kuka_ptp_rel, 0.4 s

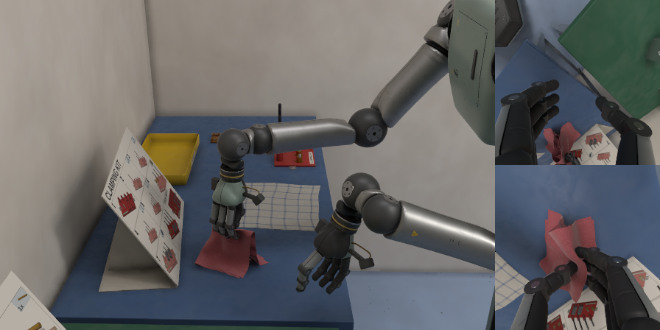R joints 37 -11 -9 57 -28 -92 -19, 648 -32 936, 6 6 -100, 49 87 8, 1, tips 0 -8 143, 23 5 145, 0 11 147, -23 6 145. L joints -8 6 -4 121 -59 -92 -74, 447 186 947, 38 7 -92, 68 66 33, 55, tips 0 37 145, 23 -36 146, 0 -36 146, -23 -36 147. Torso joints 905. Base. Camera 518 1166 1699, 6 -90 -43, -100 -6 -2

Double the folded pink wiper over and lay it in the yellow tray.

R: PTP_REL {A1 -1.37, A2 -1.43, A3 3.69, A4 10.48, A5 4.94, A6 -4.98, A7 7.65}
R: GRIP(0.0)
R: SET_index({index_x 0.0, index_y -1.1, index_z 0.0})
L: GRIP(55.4)
